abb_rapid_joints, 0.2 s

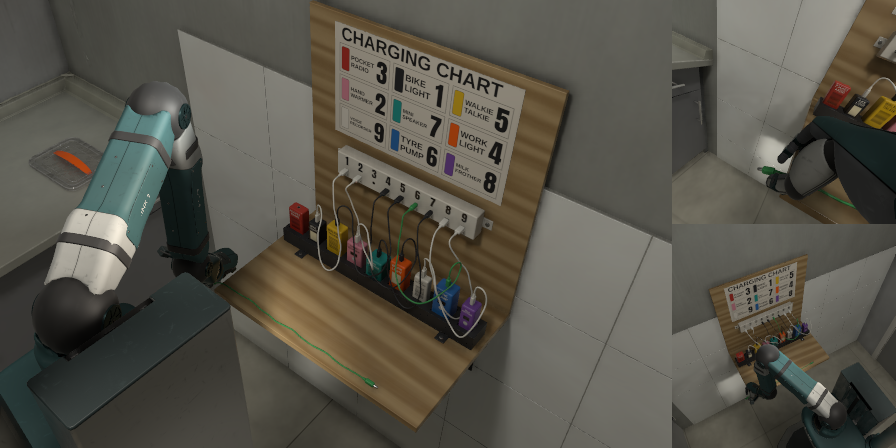R joints 63 60 125 -47 32, 293 -394 857, 35 1 -94, 3 -100 0, 12, tips 15 28 124, 15 66 126, 6 44 74. Torso joints 784. Base. Camera -616 216 1989, 49 -55 -67, -75 -66 0
MoveAbsJ [63.2,60.3,125.1,-47.1,31.8], vmax, fine, tool0;
g_MoveTo 11.9;
Set_thumb [15.2,27.8,124.4];
Set_index [15.2,65.6,125.7];
Set_middle [6.4,43.9,74.5];
Set_torso [784.3];
Set_base [0.0,0.0,0.0];

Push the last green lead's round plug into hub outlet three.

MoveAbsJ [62.8,62.2,124.0,-48.5,33.2], vmax, fine, tool0;
g_MoveTo 11.8;
Set_thumb [15.1,27.9,124.6];
Set_index [15.1,65.9,125.7];
Set_middle [5.7,43.8,74.5];
